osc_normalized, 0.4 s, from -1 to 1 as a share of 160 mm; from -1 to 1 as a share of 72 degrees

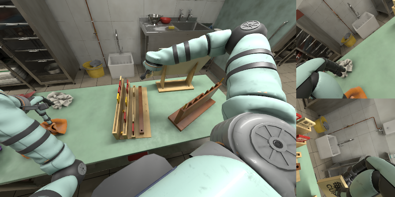R 555 -310 241, 16 -39 -91, 99 2 17, 3, tips 12 30 104, 21 45 106, 5 48 105. L 484 200 238, 0 0 -100, -100 0 0, 81, tips 13 10 103, 18 -89 104, 3 -90 105. Base. Head -29 46. Camera 108 -40 606, 55 -33 -77, -48 -88 4

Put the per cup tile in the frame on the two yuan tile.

[-0.326, -0.245, 0.254, 0.008, 0.010, -0.464, 1.00, 0.000, 0.000, 0.000, 0.000, 0.000, 0.000, 0.000, 0.000, 0.000, 0.000, 0.000, 0.000, 0.000, 0.000, 0.000, -1.00, 0.000, 0.000, 0.000, 0.000, 0.000, 0.000, 0.000, 0.000, 0.000, 0.000, 0.000, 0.000, 0.000, 0.000]
